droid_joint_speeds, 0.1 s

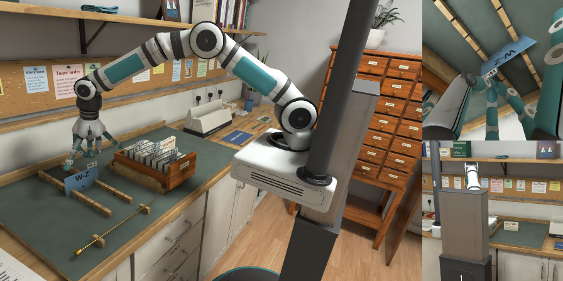R joints -28 51 70 -3 53 30, 672 319 946, 10 0 -99, 99 0 10, 1, tips 0 -7 141, 110 -35 132, 7 6 143, -6 6 143, -109 -36 132. Torso joints 722. Base. Camera -107 855 1410, 44 -81 -39, -85 -51 10

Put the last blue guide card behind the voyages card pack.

[0.00, 0.00, 0.00, 0.00, 0.00, 0.00, 0.95, 0.000, 0.000, 0.000, 0.000, 0.000, 0.000, 0.000, 0.000, 0.000, 0.000, 0.000, 0.000, 0.000, 0.000, 0.000, 0.000, 0.000, 0.000, 0.00]
